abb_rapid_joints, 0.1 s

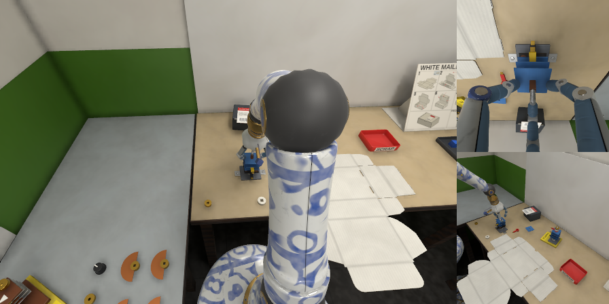R joints -3 17 -16 116 10 32 -69, 516 -90 108, 28 -5 -96, 64 76 14, 45, tips 0 -33 146, 27 18 146, -23 13 145. Torso joints 486. Base. Head -15 47. Camera 16 131 690, 66 -17 -73, -26 -97 0
MoveAbsJ [-3.0,17.0,-16.4,115.9,9.9,31.6,-68.8], vmax, fine, tool0;
g_MoveTo 45.1;
Set_thumb [0.0,-32.6,146.1];
Set_index [27.2,17.8,146.0];
Set_middle [-23.1,13.2,144.8];
Set_torso [486.3];
Set_base [0.0,0.0,0.0];
Set_head [-14.8,47.1];

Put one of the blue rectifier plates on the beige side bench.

MoveAbsJ [-3.4,15.6,-16.8,115.5,9.0,33.1,-68.0], vmax, fine, tool0;
g_MoveTo 29.1;
Set_thumb [0.0,-27.6,145.0];
Set_index [21.2,12.0,144.2];
Set_middle [-21.6,12.3,144.4];
